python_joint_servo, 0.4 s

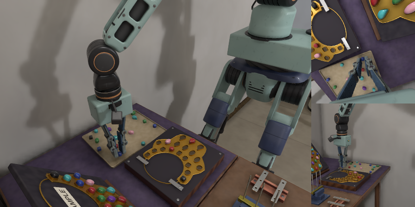R joints 7 62 -14 78 19 42 -108, 592 -162 44, 0 0 -100, 98 -18 0, 12. Torso joints 352. Base. Camera 843 246 494, -60 -59 -54, -69 72 -3
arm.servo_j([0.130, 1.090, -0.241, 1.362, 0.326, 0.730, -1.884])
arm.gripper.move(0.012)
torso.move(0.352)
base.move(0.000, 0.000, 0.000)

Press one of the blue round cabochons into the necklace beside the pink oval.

arm.servo_j([0.063, 0.894, -0.248, 1.713, 0.358, 0.585, -1.919])
arm.gripper.move(0.008)
torso.move(0.353)
